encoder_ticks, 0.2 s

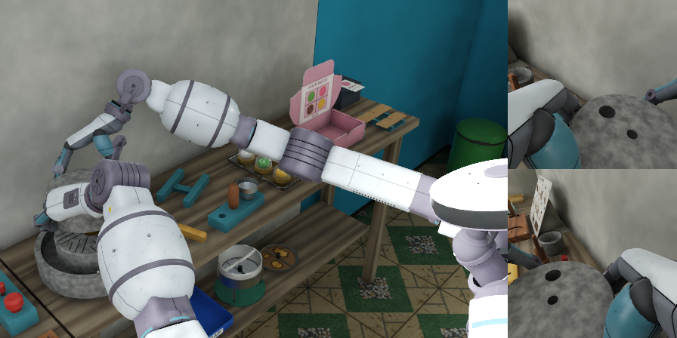R joints 136 7 -49 32 85 -79 9, 1050 24 981, -28 48 -83, 91 42 -6, 107, tips 1 -3 150, 22 130 152, 3 120 154. L joints 140 38 -77 83 67 -69 89, 1006 122 979, 24 -54 -81, -88 -48 6, 113, tips -3 9 149, 24 -129 153, 4 -121 155. Torso joints 158. Base. Camera 359 891 1722, 27 -79 -55, -94 -34 2
3593,2133,1491,2409,3019,1145,2152,107,1,-3,150,22,130,152,3,120,154,3641,2482,1171,2997,2811,1263,3061,113,-3,9,149,24,-129,153,4,-121,155,158,0,0,2048

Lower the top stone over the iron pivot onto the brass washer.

3582,2135,1492,2438,3038,1142,2146,92,20,38,153,29,95,157,6,106,154,3634,2473,1171,2997,2808,1273,3061,98,20,-35,155,29,-97,158,6,-111,155,159,0,0,2048
